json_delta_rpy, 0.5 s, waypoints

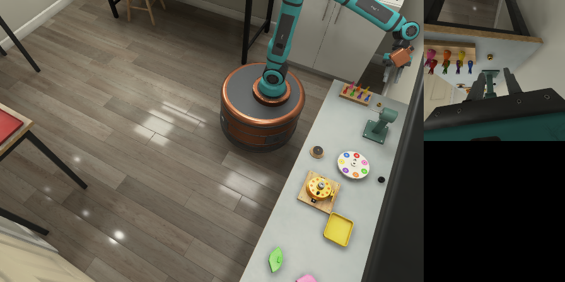R 641 -96 908, 16 -62 -76, 95 32 -6, 40. Base. Camera 334 -1342 1952, -26 46 -85, 89 45 -3

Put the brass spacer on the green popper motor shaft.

{"arm": {"position": {"x": 0.1, "y": -55.5, "z": -46.3}, "rotation": {"roll": -3.6, "pitch": -4.7, "yaw": -6.8}}, "base": {"forward": 0.0, "left": -0.1, "turn_left": 0.0}}
